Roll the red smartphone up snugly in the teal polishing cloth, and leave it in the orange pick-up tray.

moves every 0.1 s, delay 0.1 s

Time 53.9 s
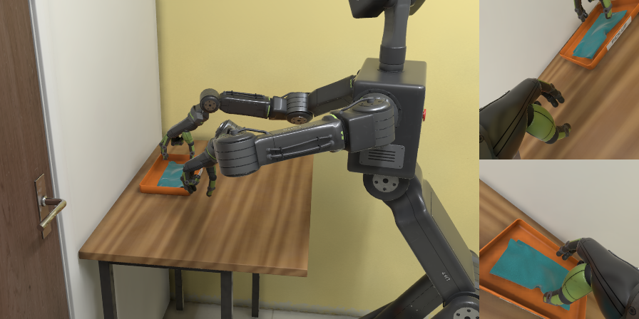C522 R450684702499600501401499513076t515502625i524592626m506593625r490540566l478539559e548645704 L470684628499600500588501453040t515481624i524426625m506426625r490460566l478461559e499620541

R544470494
R537476495
R527483496
R514491497
R505496499
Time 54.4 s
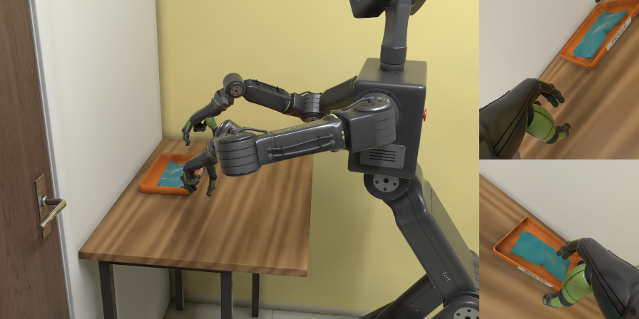C522 R468672700499600501401499513078t515500624i524593626m506594625r490540566l478539559e562649716 L470683629499600500588501453040t515481624i524426625m506426625r490460566l478461559e499620541

hold
hold
hold
hold
hold
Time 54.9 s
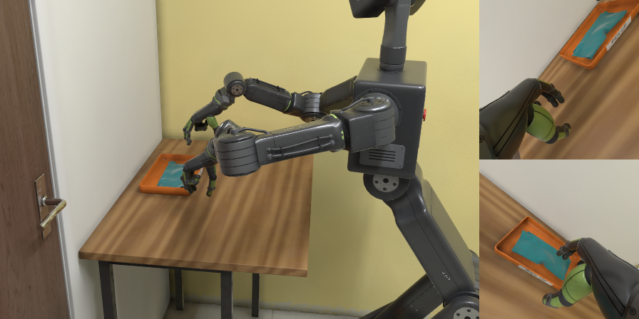C522 R469672700500600501401499513078t515500624i524593626m506594625r490540566l478539559e562649717 L470684629499600500588501453040t515481624i524426625m506426625r490460566l478461559e499620541

hold
hold
hold
hold
hold
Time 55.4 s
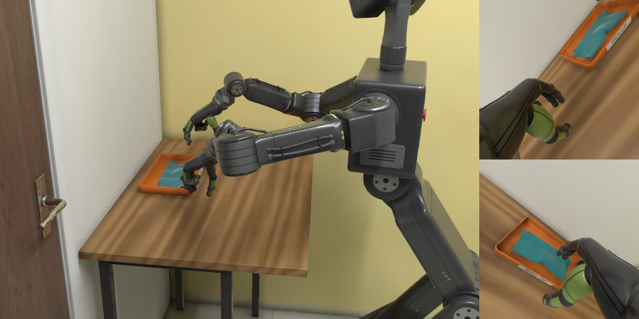C522 R468672700500600501401500513078t515500624i524593626m506594625r490540566l478539559e562649717 L470684629499600500588501453040t515481624i524426625m506426625r490460566l478461559e499620541

done
